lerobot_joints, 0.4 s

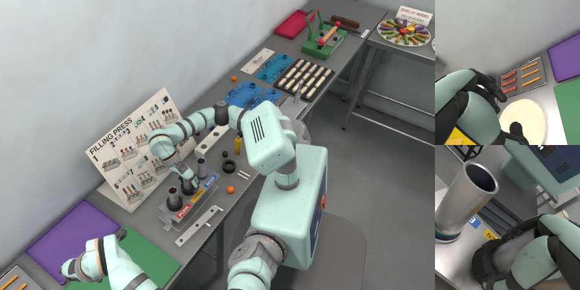R joints 85 36 -58 91 -107 126 48, 413 -37 118, -2 0 -100, -96 27 2, 50, tips 13 8 104, 21 71 105, 6 71 105. L joints 52 122 -20 108 127 -83 61, 452 439 334, 0 0 -100, -97 -26 0, 21, tips 14 -16 90, 14 -62 92, 5 -37 63. Torso joints 179. Base. Camera 34 626 1181, 25 -62 -75, -93 -37 0
{"right_j1.pos": 84.7, "right_j2.pos": 35.6, "right_j3.pos": -57.7, "right_j4.pos": 90.7, "right_j5.pos": -106.6, "right_j6.pos": 126.4, "right_j7.pos": 48.2, "right_grip.pos": 62, "right_thumb_x.pos": 13.2, "right_thumb_y.pos": 8.1, "right_thumb_z.pos": 104.3, "right_index_x.pos": 20.5, "right_index_y.pos": 70.6, "right_index_z.pos": 105.2, "right_middle_x.pos": 5.6, "right_middle_y.pos": 71.1, "right_middle_z.pos": 105.4, "left_j1.pos": 51.8, "left_j2.pos": 122.4, "left_j3.pos": -20.0, "left_j4.pos": 108.1, "left_j5.pos": 126.9, "left_j6.pos": -83.3, "left_j7.pos": 61.1, "left_grip.pos": 26, "left_thumb_x.pos": 13.9, "left_thumb_y.pos": -16.1, "left_thumb_z.pos": 90.3, "left_index_x.pos": 13.8, "left_index_y.pos": -62.3, "left_index_z.pos": 91.8, "left_middle_x.pos": 4.8, "left_middle_y.pos": -36.8, "left_middle_z.pos": 62.6, "t1.pos": 178.8, "forward.pos": 0.0, "left.pos": 0.0, "turn_left.pos": 0.0}

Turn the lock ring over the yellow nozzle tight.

{"right_j1.pos": 87.2, "right_j2.pos": 35.1, "right_j3.pos": -60.9, "right_j4.pos": 89.3, "right_j5.pos": -106.1, "right_j6.pos": 128.2, "right_j7.pos": 42.0, "right_grip.pos": 70, "right_thumb_x.pos": 13.0, "right_thumb_y.pos": 5.2, "right_thumb_z.pos": 104.2, "right_index_x.pos": 20.5, "right_index_y.pos": 73.5, "right_index_z.pos": 105.0, "right_middle_x.pos": 5.6, "right_middle_y.pos": 74.7, "right_middle_z.pos": 105.4, "left_j1.pos": 51.8, "left_j2.pos": 122.4, "left_j3.pos": -20.1, "left_j4.pos": 108.1, "left_j5.pos": 126.9, "left_j6.pos": -83.3, "left_j7.pos": 61.1, "left_grip.pos": 26, "left_thumb_x.pos": 13.8, "left_thumb_y.pos": -16.3, "left_thumb_z.pos": 91.1, "left_index_x.pos": 13.8, "left_index_y.pos": -62.3, "left_index_z.pos": 91.7, "left_middle_x.pos": 4.9, "left_middle_y.pos": -36.8, "left_middle_z.pos": 62.7, "t1.pos": 178.7, "forward.pos": 0.0, "left.pos": -0.1, "turn_left.pos": 0.0}
